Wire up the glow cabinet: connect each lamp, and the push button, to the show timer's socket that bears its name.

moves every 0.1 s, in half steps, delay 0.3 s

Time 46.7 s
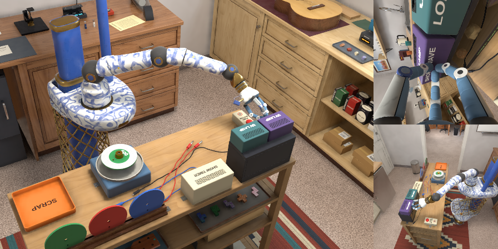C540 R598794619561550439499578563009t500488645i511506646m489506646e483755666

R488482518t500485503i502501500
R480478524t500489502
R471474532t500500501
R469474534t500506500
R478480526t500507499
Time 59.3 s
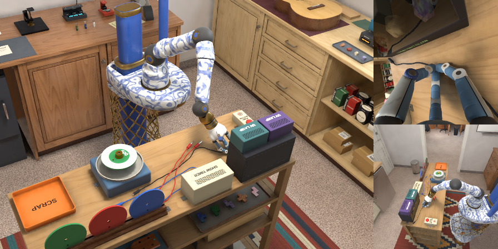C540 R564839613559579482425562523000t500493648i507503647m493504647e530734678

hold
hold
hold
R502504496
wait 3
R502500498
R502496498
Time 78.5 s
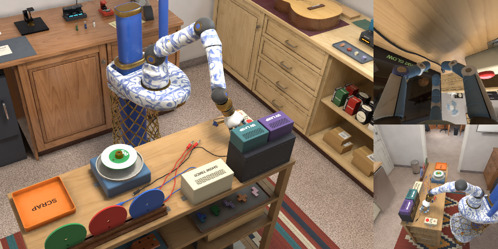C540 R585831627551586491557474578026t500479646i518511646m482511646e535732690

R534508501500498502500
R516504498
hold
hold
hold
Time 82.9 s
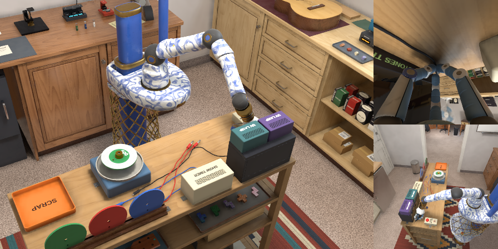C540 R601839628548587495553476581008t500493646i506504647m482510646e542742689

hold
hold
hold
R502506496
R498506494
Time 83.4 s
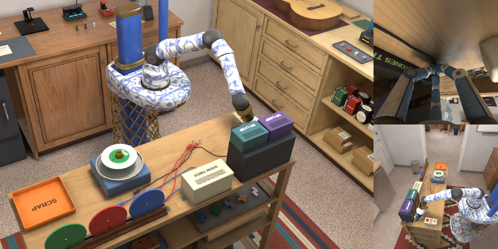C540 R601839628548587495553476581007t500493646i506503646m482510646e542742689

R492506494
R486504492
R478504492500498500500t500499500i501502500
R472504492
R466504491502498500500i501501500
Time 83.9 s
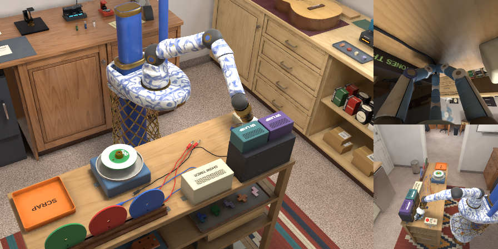C540 R600839628548587495553476581006t500493646i505502646m482510646e541742689

R464502491
R462502493500498500500t500500501
R462502497
R460504499500498502500
R458504499
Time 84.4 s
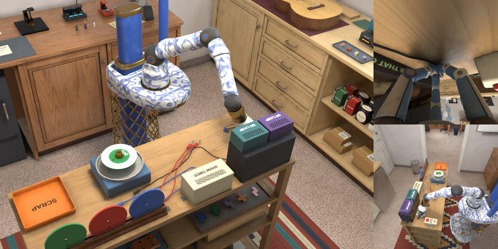C540 R592839627549587496552475582009t500492646i507505647m482510646e539739687

R458504501
R458502501502498500500
R458504503e474464512
R458504503500498500500
R460502505500496502500
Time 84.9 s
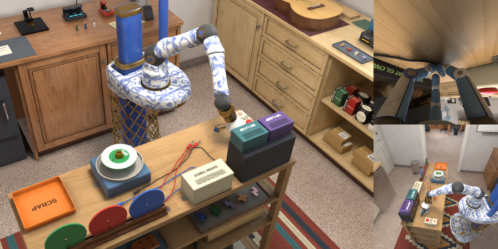C540 R580839627549587496551476583009t500493647i507505647m482510646e534734686

R458502503
R464504501
R472504502
R484504498
R492502496
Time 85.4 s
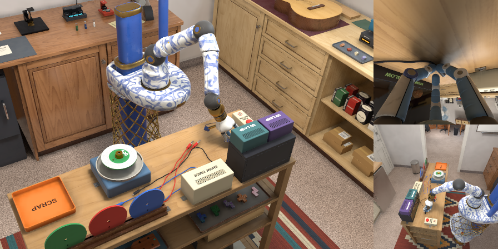C540 R569839629549587497549476584009t500492647i507505647m482510646e531730685

hold
hold
hold
hold
Rt500493500i504502500m506497500
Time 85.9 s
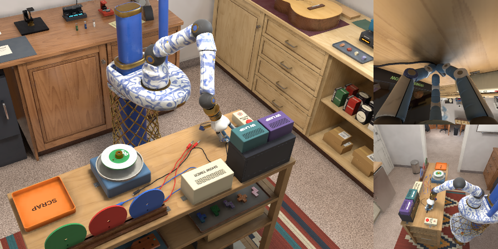C540 R564839630548587497549476584009t500493647i508505647m482510646e529728685

Rt500487499i508504500m502499500
Rt500486499i508504500
R502504496t500489500
Rt500492501
Ri499499500m501499500
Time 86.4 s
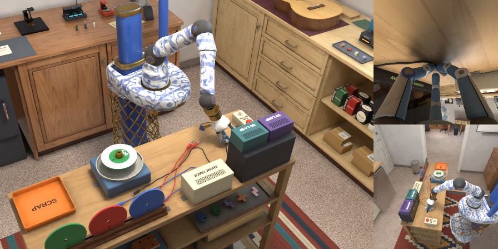C540 R564839630548588497549476584012t500487646i511506646m485509647e529728685

Rt500503500i493496497m508496497
R502504496t500509498i487492493m513492493
R502500496t500511496i485492491m515492491
R502488498500498500500t500499502i507504503m493504503
R500476502500494500500
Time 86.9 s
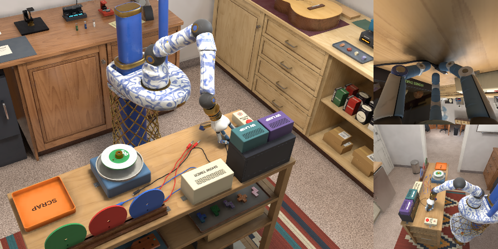C540 R564839630548588497549476584018t500480645i513507646m486508646e529728685

R494462510500484504500
R490454516498472506500
R488456520496456510500m499501500
R488460522494444512500
R488466520494438514500
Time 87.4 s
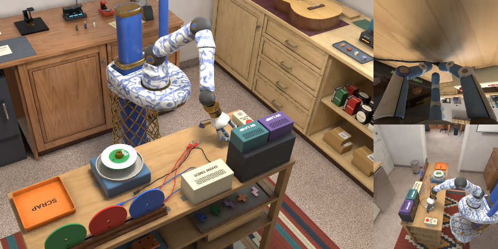C540 R563832632547588501542477588019t500482646i515509646m485509647e526723688

R488470518492434514500
R492476516490434512500
R494480514488434510500
R496484510488434510500
R498486508488434508500
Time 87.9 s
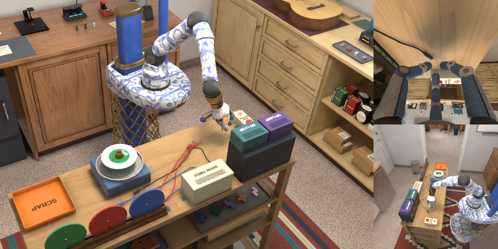C540 R559822638533593516493485599020t500482646i516509647m484509646e523720690

R500492506486436506500
R500496504484436504500
R502498500484436502500
R504502498486434502500
R506506496486434500500
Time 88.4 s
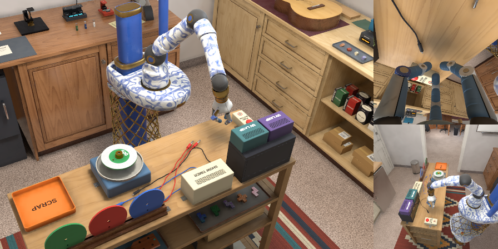C540 R557818642517597519444494582020t500482646i516509647m484509646e523719692

R506512492486434496500
R508514488486436494500
R508518486486436494500
R512524484486434492500e482482510
R514528480488436490500e492488510
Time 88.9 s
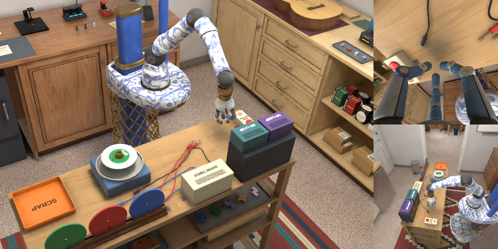C540 R557819642508599513407503536020t500482646i516509647m484509646e522719693

R516532474490440490500e494494500
R518538472492446490500e490498490
R518540470494458492500
R516536472496472494500
R512526480498484496500
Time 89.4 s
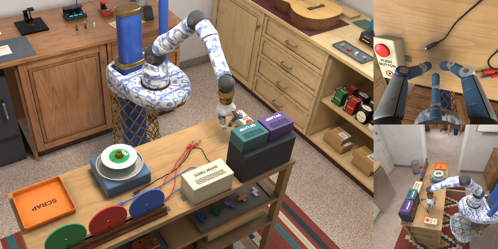C540 R560825637511599507403512478020t500482646i516509647m484509646e524721690

R510516488
R506506492
hold
hold
hold
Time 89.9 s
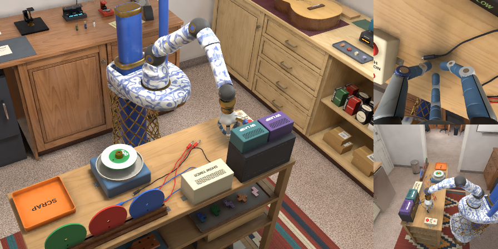C540 R563832632514599507412515456020t500482646i516509647m484509646e526726684

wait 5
R502504496500494500500
R502504494500486500500
R502502492500470500500
R504502490500456500500e494488508
R504502488500446500500e498494508
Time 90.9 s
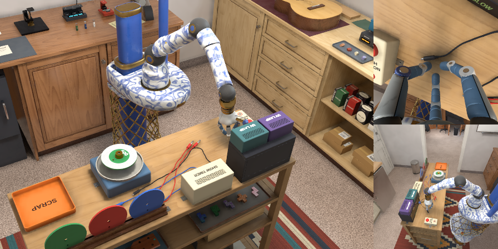C540 R563832632514599507413516453020t500482646i516509647m484509646e526726683

R506504488500440500500e502496510
R504504488500440500500e502496510
R506502490500446500500e504494514
R504502492500464502500e498488514
R504502494500480502500e492480514
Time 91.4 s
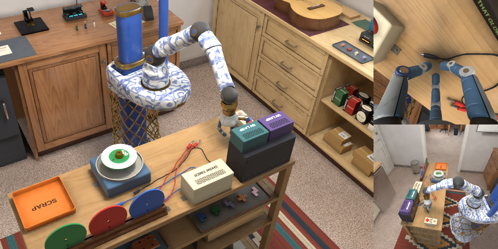C540 R564832631510599512437516424020t500482646i516509647m484509646e528729681

hold
hold
R502504496500500500500
hold
hold
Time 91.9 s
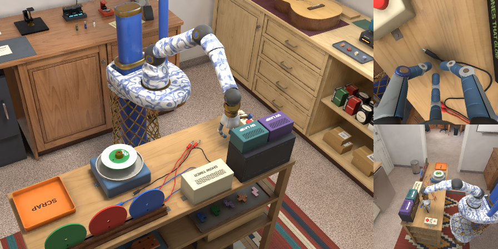C540 R564832630506599515462516409020t500482646i516509647m484509646e530732680

R504502496
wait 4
R510506500504500498500
R518510502510500496500
R522518506514500494500
R522522508516500492500
R518524510514500494500
R512522504510500496500
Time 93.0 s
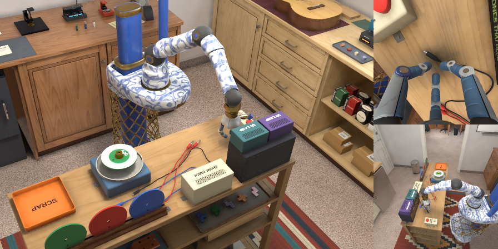C540 R566833631508598519462520410020t500482646i516509647m484509646e530735678

R508522502506500498500
R504518498
R502512496
hold
hold
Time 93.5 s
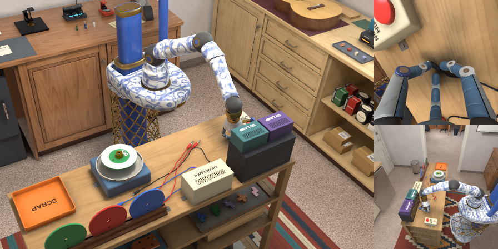C540 R569838633511595528463530412020t500482646i516509647m484509646e531739674

hold
R502506496
R504508498
hold
R504508500
Rt500499501
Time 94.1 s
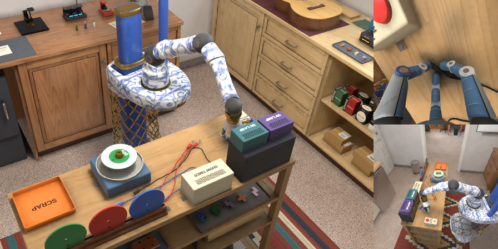C540 R569839633512595528463530412021t500482646i516509647m484509646e531739674

R504506500
hold
R506508500
hold
R504508500
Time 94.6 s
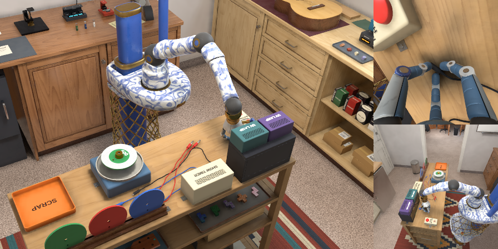C540 R569839634512595528463530412020t500482646i516509647m484509646e531739674

Rt500498501
R504508500
hold
R504508500
hold
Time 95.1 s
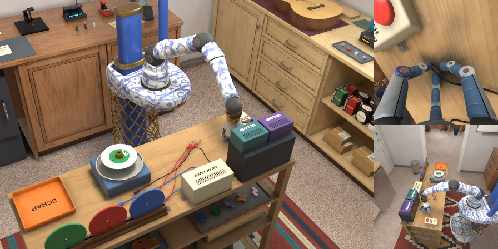C540 R569839635512595528463530412020t500482647i516509647m484509646e531739674

hold
Rt500499500
hold
Rt500501500i498499500m502499500
Rt500500501i496498500m504498500
Rt500500501i496498500
Rt500499500i496498500m504498500
Ri496498500m504498500
Rt500507497i493496496m506496496
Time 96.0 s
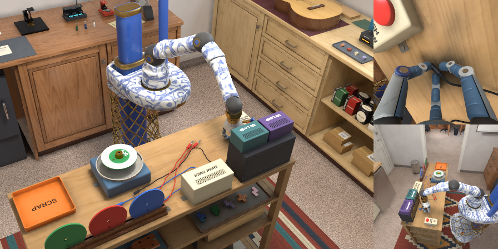C540 R569839635512595528463530412017t500482647i513508646m487508646e531739675

Rm506496496
R504506498t500508497i492496495m507496495
Rt500508497i492495495m509495495
Rt500508497i491494495m510495495
R502506496502502500500t500509496i490494494
R502502494508508496500t500510496i489493494m511494494
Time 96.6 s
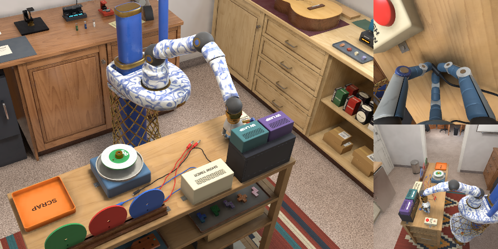C540 R570839635512595528463530412012t500483646i511506646m489506646e531739675

R502498494516518492500i487493493m512493493
R500492492522524488500t500510496i486493492m513492492
R500488492524524486500t500509496i485493491m515492491
R500480492526526484500t500510495i484492490m516492490
R500472492524526482500i483492490m517492490
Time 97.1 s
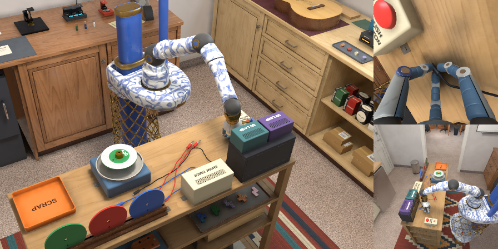C540 R570838635518592534457539418009t500486645i510505646m489506645e528739671

R498468494522524482500t500511495i482491489m518492489
R498470496518520486500t500512494i481491488m519491488
R500482494512512492500i480491487m520491487
Rt500513493i479490486m521490486
Ri478490485m522490485
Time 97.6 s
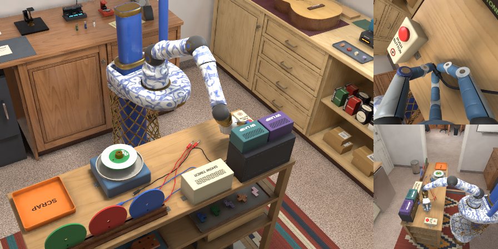C540 R569832635538581545449559437008t500487645i510505645m489505645e522738665

Rt500514492i477489484m523490484
Rt500515492m524489484
Rt500515491i475489482m525489483
Rt500516491i474488481m526488482
hold
